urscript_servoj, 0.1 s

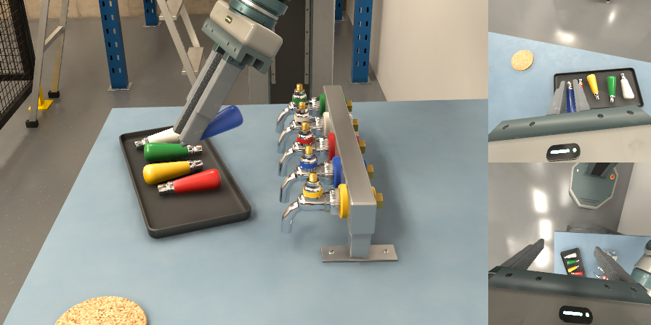R joints 118 45 -90 118 -63 98 -106, 478 -212 360, 0 0 -100, 0 100 0, 128. L joints 66 -9 -23 43 39 -81 143, 844 -94 115, 25 -49 -83, -89 -46 1, 18. Torso joints 738. Camera 1564 73 471, -87 -11 -48, -11 99 -4
servoj([2.0652, 0.7925, -1.5670, 2.0556, -1.0972, 1.7172, -1.8416]) # right
rq_move(0) # right
servoj([1.1555, -0.1582, -0.4095, 0.7586, 0.6884, -1.4084, 2.4981]) # left
rq_move(219) # left
set_torso([0.738])

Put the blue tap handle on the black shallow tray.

servoj([1.0724, -0.1813, -0.3665, 0.7379, 0.6381, -1.1339, 2.5520]) # left
rq_move(241) # left
